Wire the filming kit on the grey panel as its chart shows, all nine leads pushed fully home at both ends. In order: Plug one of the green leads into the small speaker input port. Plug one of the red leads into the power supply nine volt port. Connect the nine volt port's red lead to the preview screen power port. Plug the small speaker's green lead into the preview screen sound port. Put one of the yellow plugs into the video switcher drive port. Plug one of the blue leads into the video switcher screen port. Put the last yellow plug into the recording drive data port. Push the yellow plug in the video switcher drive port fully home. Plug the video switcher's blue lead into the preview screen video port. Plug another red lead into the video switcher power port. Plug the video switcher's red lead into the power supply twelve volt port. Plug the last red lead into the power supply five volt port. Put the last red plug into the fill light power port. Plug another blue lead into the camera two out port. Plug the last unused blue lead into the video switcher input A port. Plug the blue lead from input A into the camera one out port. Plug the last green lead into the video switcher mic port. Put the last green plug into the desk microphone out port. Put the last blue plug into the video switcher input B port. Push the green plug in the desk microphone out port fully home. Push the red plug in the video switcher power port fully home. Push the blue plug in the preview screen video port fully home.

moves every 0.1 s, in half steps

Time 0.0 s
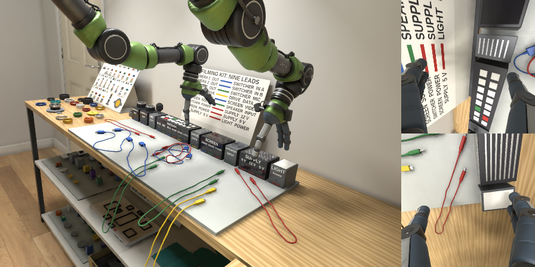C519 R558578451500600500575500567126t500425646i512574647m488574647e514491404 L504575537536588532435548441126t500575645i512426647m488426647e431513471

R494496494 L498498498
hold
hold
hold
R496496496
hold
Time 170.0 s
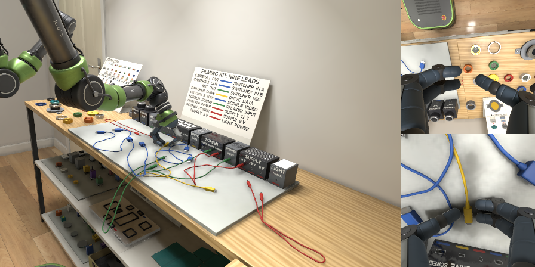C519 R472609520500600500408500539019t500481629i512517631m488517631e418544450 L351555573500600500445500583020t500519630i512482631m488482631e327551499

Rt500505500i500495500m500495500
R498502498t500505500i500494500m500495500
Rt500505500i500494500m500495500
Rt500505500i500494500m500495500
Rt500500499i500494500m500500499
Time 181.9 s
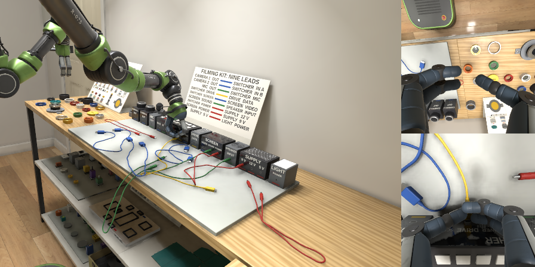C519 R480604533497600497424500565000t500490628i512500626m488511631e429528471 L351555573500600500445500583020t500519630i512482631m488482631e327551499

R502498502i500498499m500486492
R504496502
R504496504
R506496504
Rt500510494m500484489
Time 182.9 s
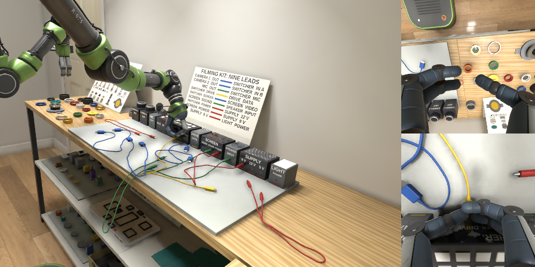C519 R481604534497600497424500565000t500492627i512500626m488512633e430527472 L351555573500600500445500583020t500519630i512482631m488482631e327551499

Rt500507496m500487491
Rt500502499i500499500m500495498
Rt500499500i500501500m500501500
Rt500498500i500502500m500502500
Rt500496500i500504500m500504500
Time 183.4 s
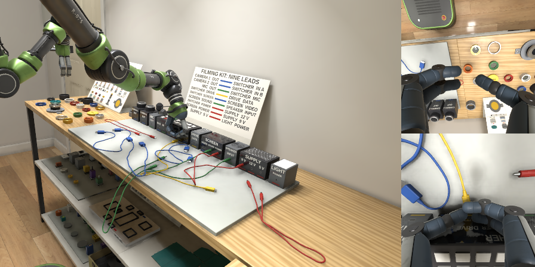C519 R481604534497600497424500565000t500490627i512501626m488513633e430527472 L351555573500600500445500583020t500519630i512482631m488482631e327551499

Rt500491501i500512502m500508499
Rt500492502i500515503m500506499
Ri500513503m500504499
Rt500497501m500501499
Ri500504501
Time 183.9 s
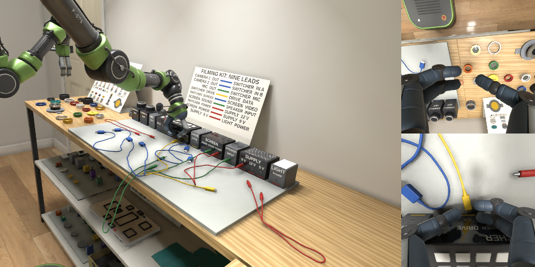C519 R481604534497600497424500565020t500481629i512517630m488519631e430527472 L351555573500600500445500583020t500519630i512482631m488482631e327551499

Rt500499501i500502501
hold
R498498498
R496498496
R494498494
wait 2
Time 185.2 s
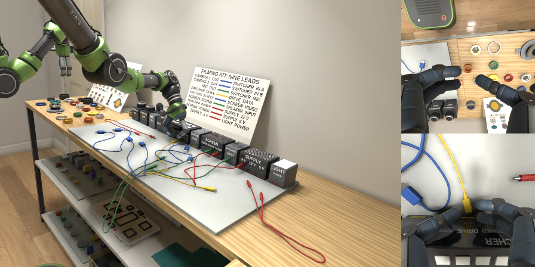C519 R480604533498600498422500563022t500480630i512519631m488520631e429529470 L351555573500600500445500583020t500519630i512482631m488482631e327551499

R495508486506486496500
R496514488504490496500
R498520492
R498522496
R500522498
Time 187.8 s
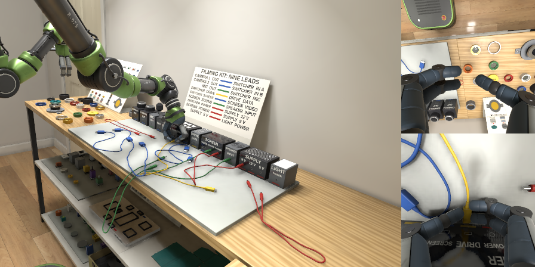C519 R479608531500600500419500559007t500485629i512510630m488510631e427533467 L351555573500600500445500583020t500519630i512482631m488482631e327551499

R500462498t500502499
R500456498i500499500m500498499
R500452498
R498456496
R498468498
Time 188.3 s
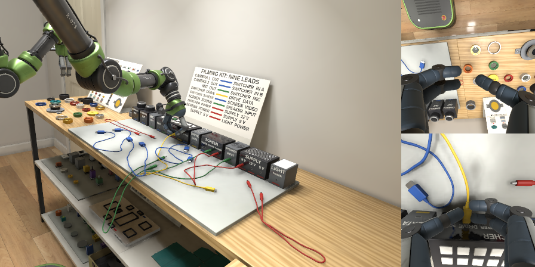C519 R479600531500600500419500559008t500485629i512510630m488510631e426534465 L351555573500600500445500583020t500519630i512482631m488482631e327551499

hold
R500492498
hold
hold
R498502496502500502500
R496506496504500504500
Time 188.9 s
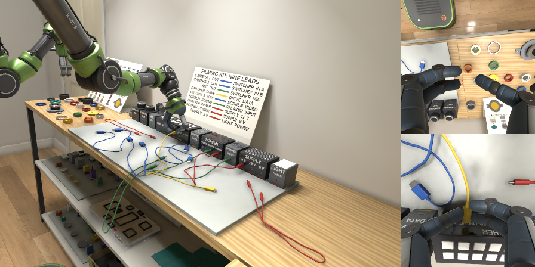C519 R479599531499600500419499559007t500485629i512510630m488510631e426534465 L351555573500600500445500583020t500519630i512482631m488482631e327551499

R492510494506500506500
R492514494508500508500
R490518494508500508500
R490520494510502510500
R492520496508502508500
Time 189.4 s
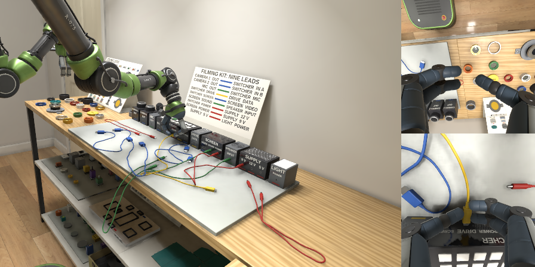C519 R477602531494600505420492559007t500485629i512510630m488510631e426535463 L351555573500600500445500583020t500519630i512482631m488482631e327551499

R496518498506502508500
R502514502504500504500
R506510506
R508506506
R506504504t500501500i500498499m500497498
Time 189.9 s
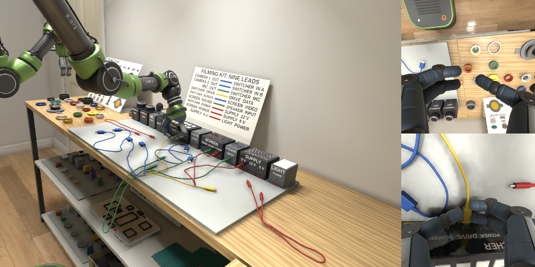C519 R478605532491599507420489559007t500485629i512510630m488510631e427535463 L351555573500600500445500583020t500519630i512482631m488482631e327551499

hold
R502500500
hold
hold
hold
R500498498496500496500
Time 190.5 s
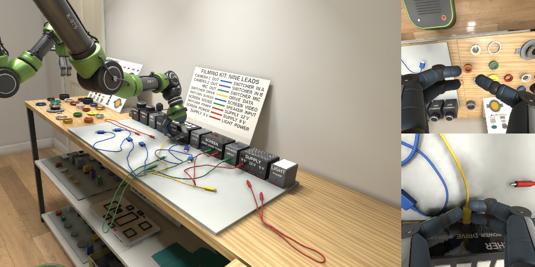C519 R478605532491599507420489559008t500485630i512509630m488510631e428534464 L351555573500600500445500583020t500519630i512482631m488482631e327551499

R500498498492500492500
R500498500492500492500
R500498502
R502498502
R504498502
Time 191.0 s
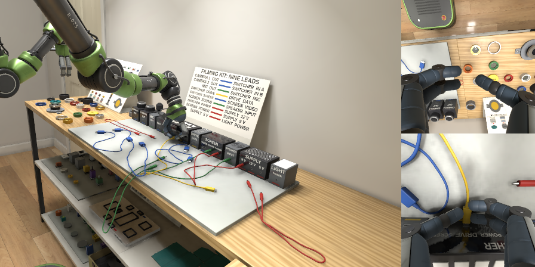C519 R479605532495600503420494559008t500485630i512509630m488510631e427533466 L351555573500600500445500583020t500519630i512482631m488482631e327551499

hold
hold
hold
Rt500504498i500498499m500496499
Rt500508495i500495497m500493497
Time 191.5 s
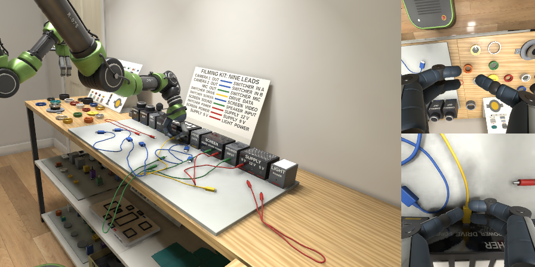C519 R479605533495600503420494559007t500485629i512509630m488510631e428533466 L351555573500600500445500583020t500519630i512482631m488482631e327551499

Rt500513492i500492495m500490495
Ri500491495m500489494
R504496502m500488493
R506496504t500508496i500491495
R508496506
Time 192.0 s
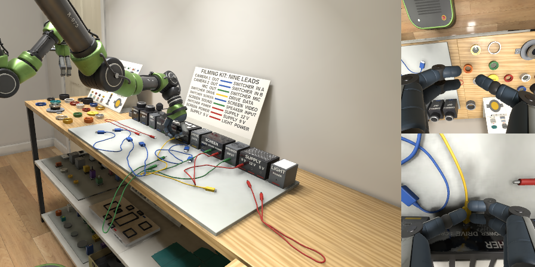C519 R479605533495600503420494559002t500489626i512508630m488509631e428532466 L351555573500600500445500583020t500519630i512482631m488482631e327551499

R510494508500500500500m500488492
R512494510
R515494515
R517494517
R519494519t500509495m500489493
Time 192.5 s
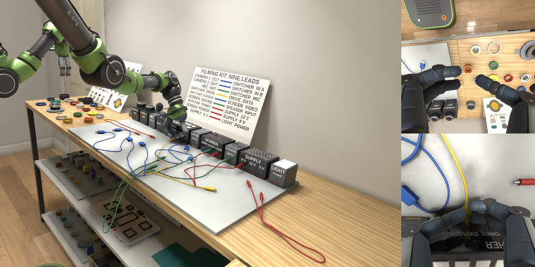C519 R479605533494600502420494559002t500489627i512508630m488509632e429531468 L351555572500600500445500583020t500519630i512482631m488482631e327551499

R521494521
R523494523
hold
hold
R515494517
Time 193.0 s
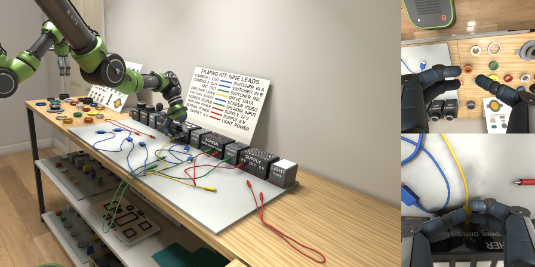C519 R479605533494600502420494559002t500490626i512509631m488509632e429530469 L350554572500600500445500583020t500519630i512482631m488482631e327551499

R508494510
R504496506
R502496504
hold
hold
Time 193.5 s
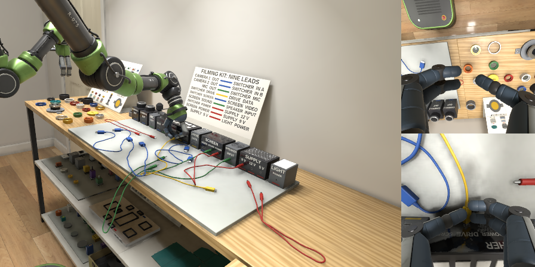C519 R479605533495600503420494560002t500490626i512508631m488509632e428532467 L351555573500600500445500583020t500519630i512482631m488482631e327551499

hold
R504496504
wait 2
R498496500
R492496494
R486496487
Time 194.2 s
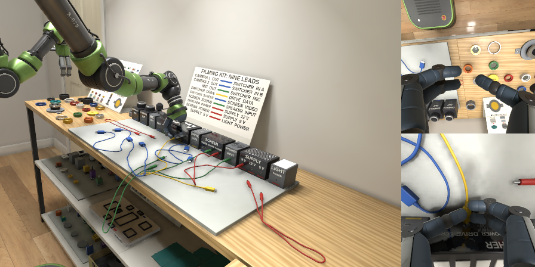C519 R479605532495600503420494560002t500490627i512508630m488509632e428532466 L351555573500600500445500583020t500519630i512482631m488482631e327551499

R481498483
R483498483
Rt500506497i500494496m500491494
Rt500505497m500492494
hold
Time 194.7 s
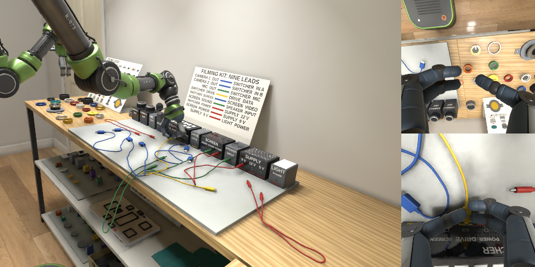C519 R477605531495600503420494559002t500490627i512508630m488509632e426535463 L351555573500600500445500583020t500519630i512482631m488482631e327551499

hold
hold
hold
R490498496498506498500
R480496493498514496500
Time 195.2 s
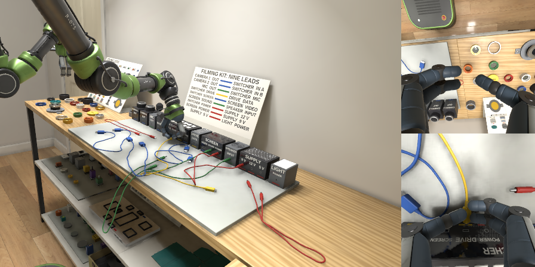C519 R476605530495600503421495561002t500490626i512508630m488509632e426535463 L351555573500600500445500583020t500519630i512482631m488482631e327551499

R466496493496522496500
R456494490496530496500
R452496490496532494500
R454500490496532494500
R464510491496524496500
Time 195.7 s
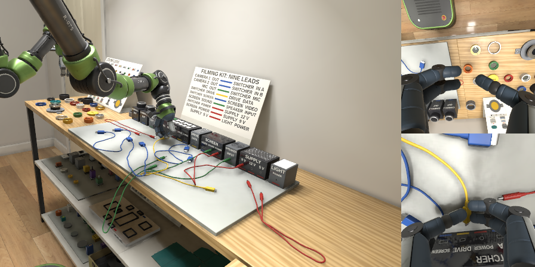C519 R469604529500600501433499575002t500490626i512508630m488509632e422536463 L351555573500600500445500583020t500519630i512482631m488482631e327551499

R474518493498516498500
R486524495498510500500
R494522498
R498516498
R498508498
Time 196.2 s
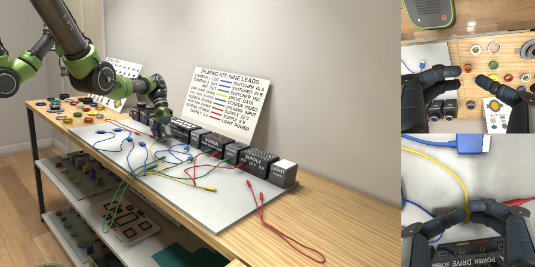C519 R466608529500600500438500578002t500489626i512508630m488509632e422535464 L351555573500600500445500583020t500519630i512482631m488482631e327551499

Rt500507497m500491494
Rt500508496i500493496m500490493
Rt500509496i500492496m500489493
hold
Rm500489492
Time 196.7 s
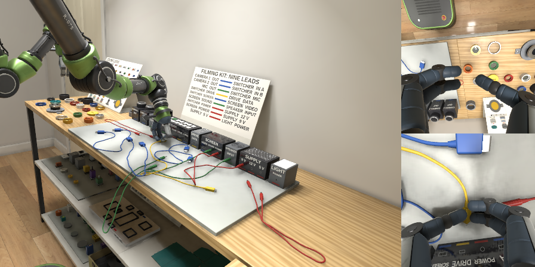C519 R466608529500600500438500579002t500490626i512508630m488509632e422535465 L351555573500600500445500583020t500519630i512482631m488482631e327551499

hold
Rt500506497i500494497m500491494
Rt500502499i500498499m500497498
Rt500499500i500501500m500501500
Rt500498500i500502500m500502500
Rt500496501i500504500m500504500
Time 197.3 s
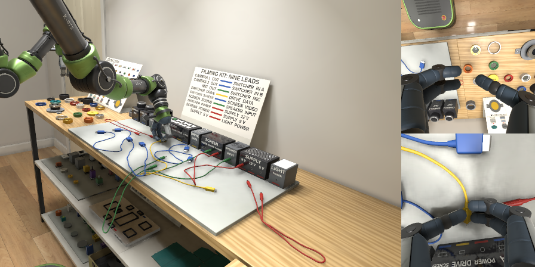C519 R466608529500600500438500579004t500489625i512509630m488510632e422535465 L351555573500600500445500583020t500519630i512482631m488482631e327551499

Rt500495501i500505500m500505500
Rt500490503i500510501m500510500
Rt500489504m500507499
Rt500490503
Rt500498501
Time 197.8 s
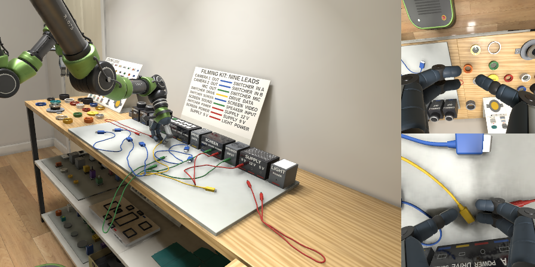C519 R466609529500600500438500578027t500475629i512519631m488519631e422535465 L351555573500600500445500583020t500519630i512482631m488482631e327551499

Rt500503501
R500500498t500504500
R500502498
Rt500501500
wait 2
R500494498
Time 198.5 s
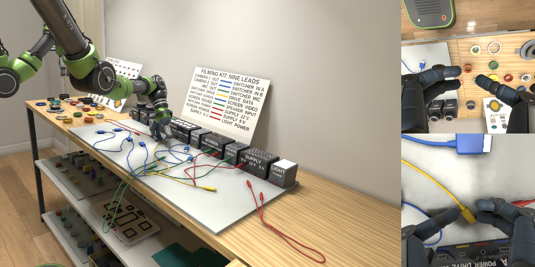C519 R466609528500600500438500578023t500479629i512520631m488520631e422535465 L351555573500600500445500583020t500519630i512482631m488482631e327551499

R500486498
R500478498500496500500
R500474496500488500500
R500478496500474500500
R500484496500458500500
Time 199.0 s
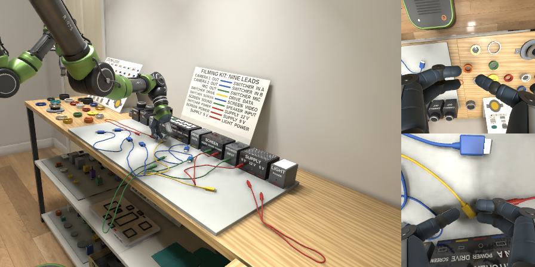C519 R466606529500600500434500575023t500479629i512520631m488520631e421536463 L351555573500600500445500583020t500519630i512482631m488482631e327551499

R502492496500446500500
R502496496502438500500
R502500496502440500500
R502502496502446498500
R502508496500458498500
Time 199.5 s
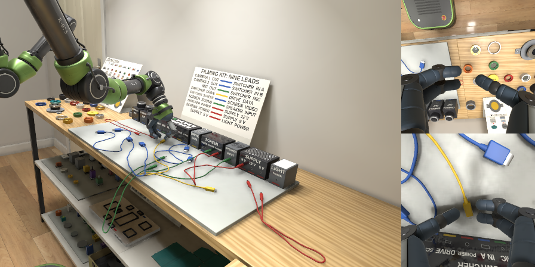C519 R467605528500600500411500546023t500479629i512520631m488520631e418541457 L351555573500600500445500583020t500519630i512482631m488482631e327551499

R502514498500472498500
R500522498500484500500
R500522498
R500520498
R500514498
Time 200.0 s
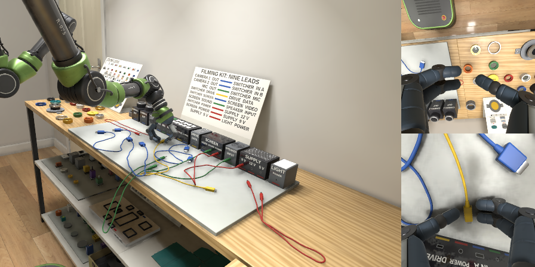C519 R467609528500600500406500534023t500479629i512520631m488520631e417542455 L351555573500600500445500583020t500519630i512482631m488482631e327551499

hold
hold
hold
hold
Rt500504501i500495500m500495500
hold
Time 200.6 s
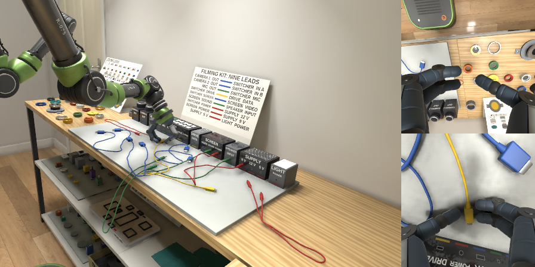C519 R467609528500600500406500534020t500481629i512517631m488518631e417541455 L351555573500600500445500583020t500519630i512482631m488482631e327551499

Rt500504501i500495500m500495500
Rt500505500i500495500m500495500
Rt500505500i500495500m500495500
Rt500505500i500495500m500494500
Rt500502500i500495499m500497499
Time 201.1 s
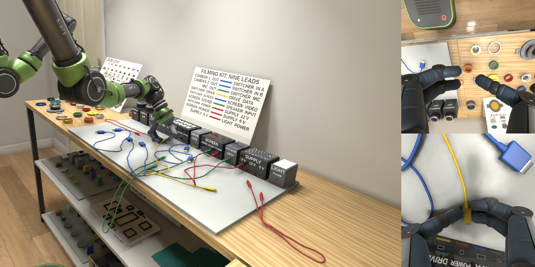C519 R468609528500600500406500534010t500484630i512511631m488511631e417541455 L351555573500600500445500583020t500519630i512482631m488482631e327551499

Rt500499500i500497499m500500499
Rt500502499i500499499m500498499
Rt500504498i500498498m500497498
R496502498i500499499
R496496498m500498499
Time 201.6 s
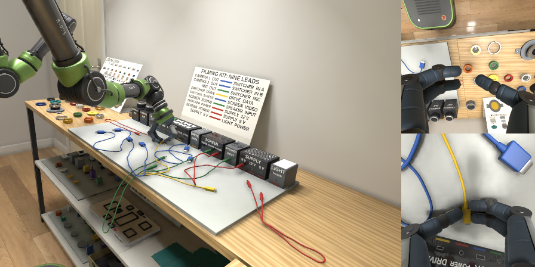C519 R467609528500600500406500534009t500484628i512510630m488510630e417541455 L351555573500600500445500583020t500519630i512482631m488482631e327551499

R496488498
R496478498i500498499
R498466498
R500458498
R500454498
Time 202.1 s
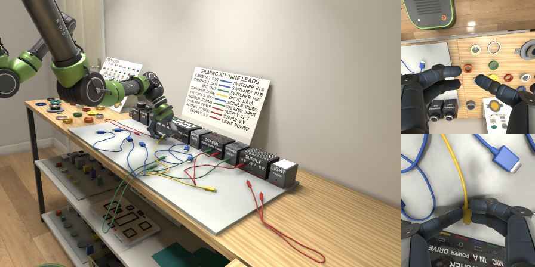C519 R467604528500600500406500534009t500485628i512510631m488511631e417542454 L351555573500600500445500583020t500519630i512482631m488482631e327551499

R500454498
R500462498
hold
R500486498
hold
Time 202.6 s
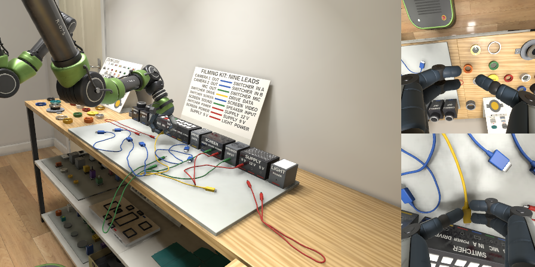C519 R467599528500600500406500534009t500485628i512510631m488511631e417542454 L351555573500600500445500583020t500519630i512482631m488482631e327551499

hold
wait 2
R502502498502506500500
R506504498502512500500
R512506496502520500500
R518508499504526500500
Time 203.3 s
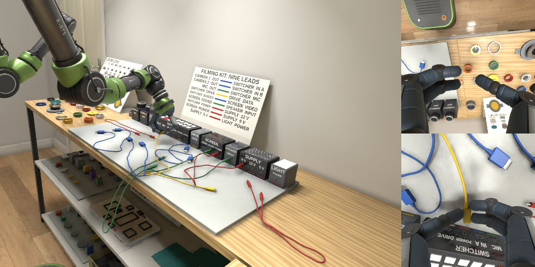C519 R468599528500600501408500538009t500485628i512510631m488511631e418541455 L351555573500600500445500583020t500519630i512482631m488482631e327551499

R522510499504532500500
R526512499506538500500
R528514497504540500500
R528512499504540500500
R526514503504532500500
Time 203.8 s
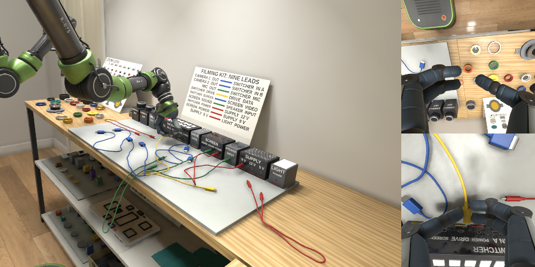C519 R473602528500600504420498559008t500485628i512510631m488511631e421539459 L351555573500600500445500583020t500519630i512482631m488482631e327551499

R524512507504524500500
R522514511502514500500
R520510513
R516508513
R514504511
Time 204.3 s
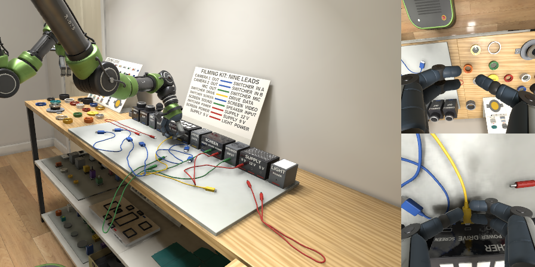C519 R477604531500600505426497568008t500485628i512510631m488511631e425535464 L351555573500600500445500583020t500519630i512482631m488482631e327551499

hold
hold
hold
hold
R500496500498504508500
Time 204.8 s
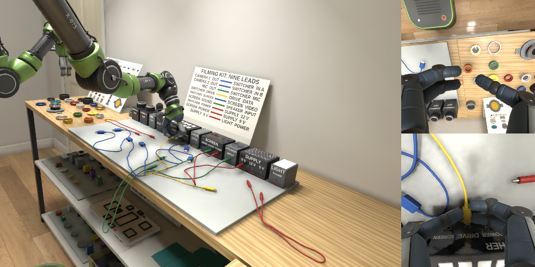C519 R478605532500600505426497568008t500485628i512510631m488511631e426534465 L351555573500600500445500583020t500519630i512482631m488482631e327551499

R502496500493506516500
R504496502493506516500
R504498502
R504498502
R504496502500500502500
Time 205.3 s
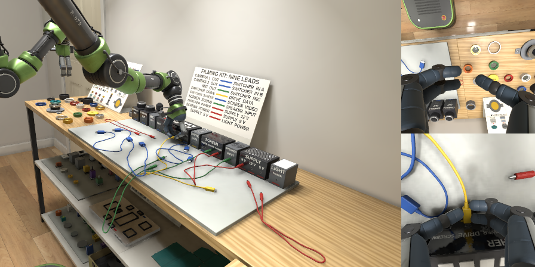C519 R479605533493600502429494570008t500485628i512510631m488511631e430530469 L351555573500600500445500583020t500519630i512482631m488482631e327551499

R502496502504500504500
R502498502504498506500
R502498502498500500500t500501500
R504498500492500492500
R502498500494500492500t500502500
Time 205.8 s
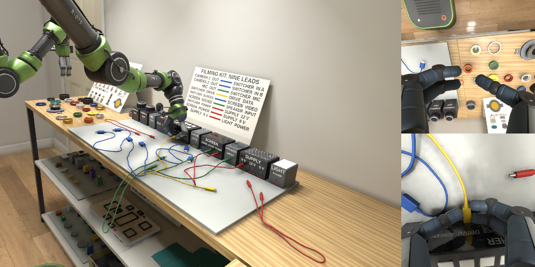C519 R479604533493600501429495570009t500484629i512510631m488511631e431528470 L351555573500600500445500583020t500519630i512482631m488482631e327551499

R502498502500500498500
Rt500503499i500497498
R502498500m500497499
hold
hold
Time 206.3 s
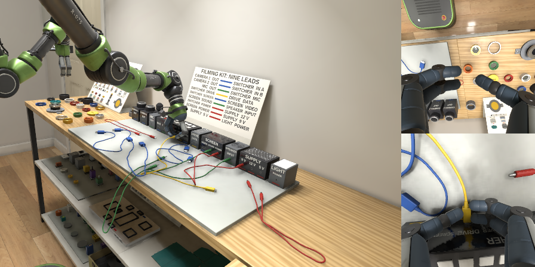C519 R479604533493600501429494570009t500484629i512510630m488510631e430528471 L351555573500600500445500583020t500519630i512482631m488482631e327551499

hold
R502498500504500504500t500504498m500497498
R502498500506500506500i500496498
R504498500500500500500
R504498502494500494500t500504498
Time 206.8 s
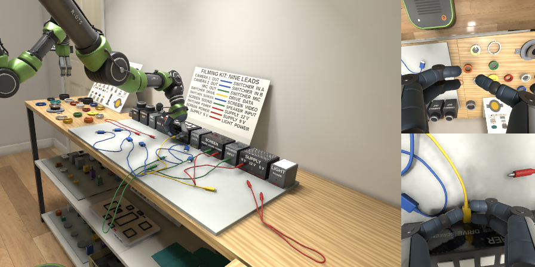C519 R479604533492600502429492570008t500485629i512510630m488510631e431529470 L351555573500600500445500583020t500519630i512482631m488482631e327551499

R504496502498500496500
R504496504504500502500
R504498504502500500500
R506498502496500494500
R506498502496500496500
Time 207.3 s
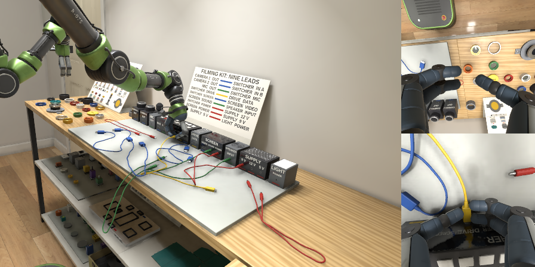C519 R480604533494600501429495570008t500485629i512510630m488510631e431528471 L351555573500600500445500583020t500519630i512482631m488482631e327551499

R504498502500500500500
hold
R504498502
hold
hold
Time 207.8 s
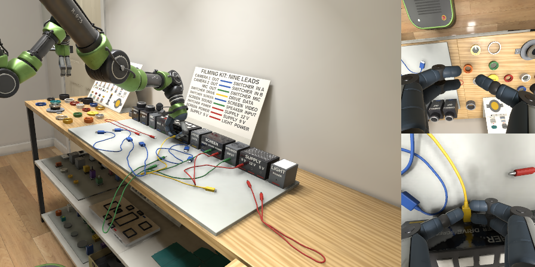C519 R480604533493600501429494570008t500485629i512510630m488510631e431527471 L351555573500600500445500583020t500519630i512482631m488482631e327551499

Rt500507497i500494497m500494497
Rt500511494i500491495m500491495
R506498504
R508496506i500490494
R512496508
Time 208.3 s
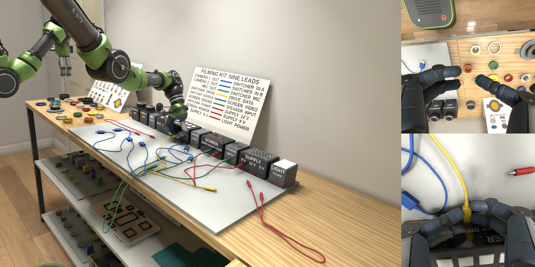C519 R480604534493600501429494570007t500486628i512510630m488510630e431527472 L351555573500600500445500583020t500519630i512482631m488482631e327551499

R514496511
R514496513
R516496513
R517498515
R519498515
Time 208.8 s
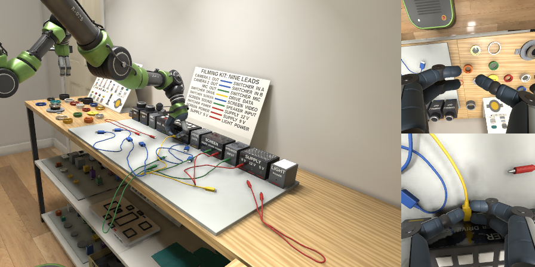C519 R480604534493600501429494570007t500486628i512511630m488510630e432525473 L351555572500600500445500583020t500519630i512482631m488482631e327551499

hold
R516498513502500500500
R506498504
R498500496
R494500492
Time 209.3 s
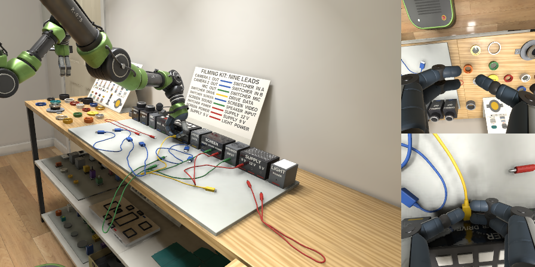C519 R480604534493600502428494569007t500486628i512511630m488509630e432526472 L351555573500600500445500583020t500519630i512482631m488482631e327551499

R492500492
hold
hold
hold
R496500494
